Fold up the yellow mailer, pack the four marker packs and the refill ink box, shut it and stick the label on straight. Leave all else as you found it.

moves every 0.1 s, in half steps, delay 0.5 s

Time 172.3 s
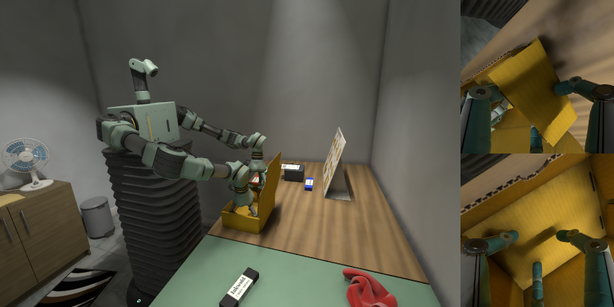C516 R509633459512597523599486506070t500458645i537522645m463522646e448549410 L524618494491597478543524587041t500537629i520487631m480485631e502571568

L508498521490472510500t500505516i511496510m489497510
L515480534490460512500t500512517i522489514m479491514
R491534498m489498502 L513464534489452515500t500514513i517491509m481493509e497490556
L508444529491450514500t500511505i514492505m483493505e502480551
L507428523491450514500t500504501m493497502
Rm488499502 L504422522492452512500t500499498
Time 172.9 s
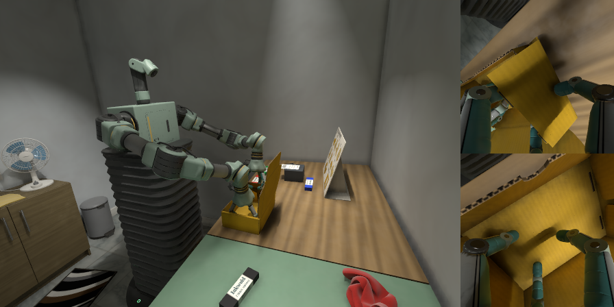C516 R509633459512597523599486506070t500458645i537522645m463522646e448549410 L524618493491597478542524588042t500537629i521486632m479484633e502571569

L503424526495452513500t500496497m501500500
L502436538495452513500t500498500
Rt500499502m488499502 L501452553495452513500
L499472566495452513500
L497488574495452515500
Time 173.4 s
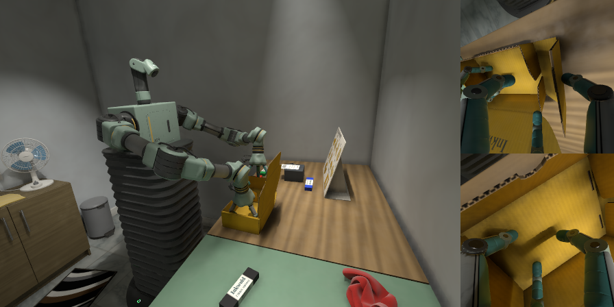C516 R509633459512597523599487505070t500456645i537522645m463521645e448549409 L527610499491595470512531594087t500553647i543475646m455475646e502568578

L496498578493452516500
L496504578493454516500
Rm488499501 L496506578493454516500
L496508578493454518500e455492581
L495510577493454518500e451492580
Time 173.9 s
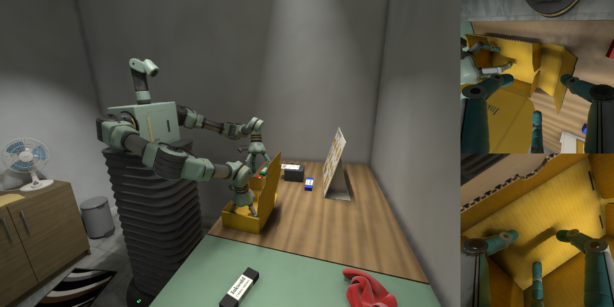C516 R509633459512597523599487505070t500457646i537522645m463521645e448549410 L527599507494593464479535591086t500551646i544474646m456475647e502561590

L495516577491454518500
Rt500498501m487499502 L496528568491454518500
L496542558491454518500
L496558540491454518500
L499568523492456520500
